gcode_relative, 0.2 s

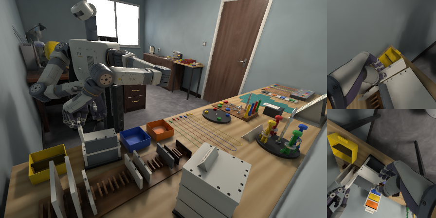R 391 244 921, 72 69 1, 1 0 -100, 27, tips 15 25 125, 21 68 126, 4 68 126, -12 68 122, -28 71 109. L 556 300 973, -1 0 -100, -69 73 0, 6, tips 15 -37 124, 21 -59 126, 5 -58 125, -10 -40 66, -21 -39 59. Base. Camera 956 738 1314, -87 -21 -44, -27 96 8

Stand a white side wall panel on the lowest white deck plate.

T1 G91 G1 X0.0 Y0.0 Z0.0 A0.0 B0.0 C0.0 S27.4
T2 G91 G1 X-0.3 Y-1.6 Z-20.8 A0.0 B0.0 C0.0 S0.0
